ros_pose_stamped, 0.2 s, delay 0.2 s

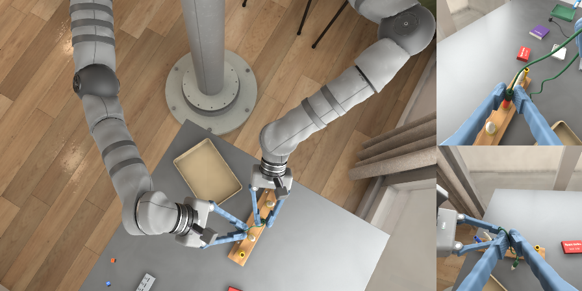R 745 72 1029, 21 76 -62, 97 -26 0, 1. L 727 142 924, 77 -12 -62, -16 -99 -1, 12. Camera 695 31 1826, -20 0 -98, 5 100 -1
right_pose: {position: {x: 0.7452, y: 0.0719, z: 1.0291}, orientation: {x: -0.714, y: -0.546, z: -0.348, w: 0.266}}
right_gripper: {position: 0.0007}
left_pose: {position: {x: 0.7273, y: 0.1420, z: 0.9242}, orientation: {x: 0.897, y: -0.074, z: 0.434, w: 0.030}}
left_gripper: {position: 0.0120}

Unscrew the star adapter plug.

right_pose: {position: {x: 0.7451, y: 0.0708, z: 1.0291}, orientation: {x: -0.714, y: -0.546, z: -0.348, w: 0.266}}
right_gripper: {position: 0.0000}
left_pose: {position: {x: 0.7281, y: 0.1404, z: 0.9242}, orientation: {x: 0.883, y: 0.165, z: 0.431, w: -0.081}}
left_gripper: {position: 0.0000}
